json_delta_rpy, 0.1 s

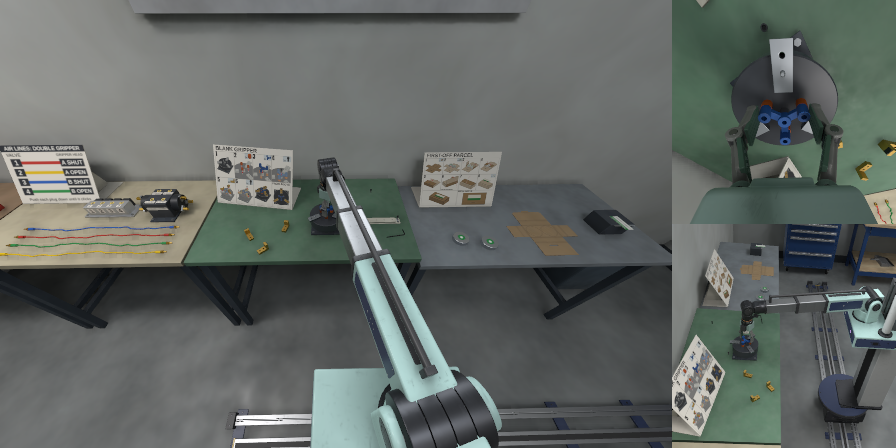R 801 190 103, 0 0 -100, -87 50 0, 63. Base. Head -1 47. Camera 35 169 821, 68 -1 -73, -2 -100 0

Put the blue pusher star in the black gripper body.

{"arm": {"grip": 0.76}}
